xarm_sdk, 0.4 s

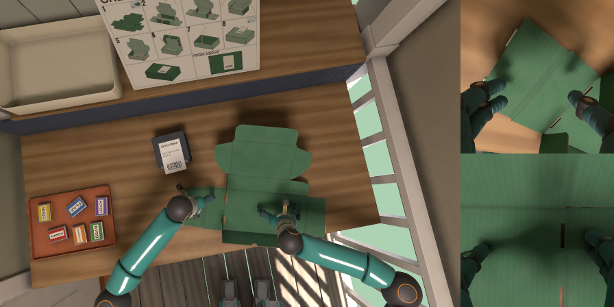R 577 -73 20, 37 -2 -93, -1 -100 2, 117, tips 0 -67 145, 12 64 147, -12 71 145. L 589 211 51, 0 -15 -99, 50 -86 13, 72, tips 0 45 145, 12 -44 146, -12 -44 146. Base. Camera 624 115 1089, 14 -1 -99, 0 -100 1
right.set_servo_cartesian([576.9, -72.6, 19.5, 179.0, -21.6, -0.3])
right.set_gripper_position(791)
right.move_thumb(0.0, -67.0, 145.2)
right.move_index(11.5, 64.1, 147.1)
right.move_middle(-11.5, 70.8, 144.7)
left.set_servo_cartesian([588.7, 211.1, 50.9, 172.4, 4.1, 29.4])
left.set_gripper_position(486)
left.move_thumb(0.0, 45.4, 145.1)
left.move_index(11.5, -44.2, 146.2)
left.move_middle(-11.5, -43.5, 146.3)
base.move(0.0, 0.0, 0.0)

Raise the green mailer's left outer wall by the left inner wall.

right.set_servo_cartesian([573.3, -74.5, 7.8, 179.1, -21.1, -0.2])
right.set_gripper_position(766)
right.move_thumb(0.0, -66.0, 146.2)
right.move_index(11.5, 65.0, 147.1)
right.move_middle(-11.5, 64.8, 146.7)
left.set_servo_cartesian([583.9, 244.6, 47.2, 167.6, 1.1, 1.6])
left.set_gripper_position(492)
left.move_thumb(0.0, 45.4, 145.0)
left.move_index(11.5, -44.3, 146.2)
left.move_middle(-11.5, -43.9, 146.4)
base.move(0.1, -0.1, 0.0)
